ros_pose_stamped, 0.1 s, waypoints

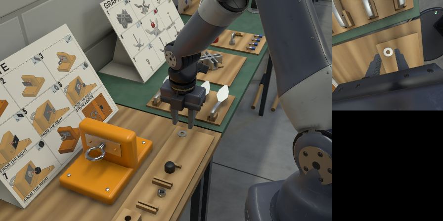R 230 -393 43, -5 -7 -100, -82 57 0, 36. Base. Camera 410 379 666, -14 -79 -59, -98 17 -1
pose: {position: {x: 0.2299, y: -0.3930, z: 0.0429}, orientation: {x: 0.463, y: -0.885, z: 0.020, w: 0.036}}
gripper: {position: 0.0361}
base: {forward: 0.0000, left: 0.0000, turn_left: 0.000}

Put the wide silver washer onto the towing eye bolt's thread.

pose: {position: {x: 0.2296, y: -0.3935, z: 0.0250}, orientation: {x: 0.463, y: -0.886, z: 0.015, w: 0.033}}
base: {forward: 0.0003, left: 0.0005, turn_left: 0.000}
